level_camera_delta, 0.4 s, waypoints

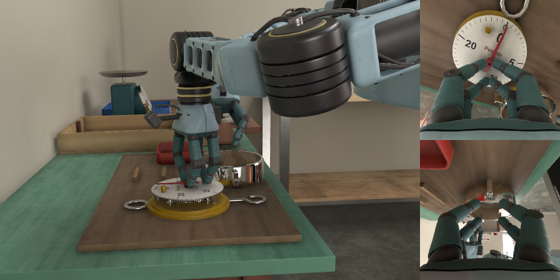R 30 207 994, 5 79 -62, 100 0 9, 30, tips 19 -23 131, 19 23 131, -19 23 131, -19 -23 131. L -28 230 773, 1 100 0, -47 0 88, 7, tips 19 11 130, 19 -12 130, -19 -7 130, -19 4 130. Base. Camera 290, 0 21 98, 100 2 0

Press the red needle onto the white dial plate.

R500500500500500500500t500500500i500500500m500499500r500500500 L500499500500500500517t500511500i500489500m500488500r500515500 B500500500
